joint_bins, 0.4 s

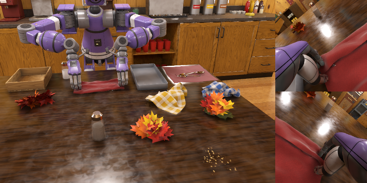R joints 116 44 -96 111 43 -68 75, 568 -114 776, 1 1 -100, 100 6 1, 27, tips 15 26 125, 21 67 125, 4 67 126, -12 68 122. L joints 118 44 -99 111 44 -68 77, 566 116 776, 0 0 -100, -100 4 0, 26, tips 15 -26 125, 21 -67 125, 4 -67 125, -13 -68 121. Torso joints 293. Base. Camera 1669 21 1258, -89 15 -44, 17 99 0

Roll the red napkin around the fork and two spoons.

126 132 128 139 124 123 133 71 128 128 128 128 128 128 128 128 128 128 128 128 126 132 128 138 124 123 133 69 128 128 128 128 128 128 128 128 128 128 128 128 128 128 128 128
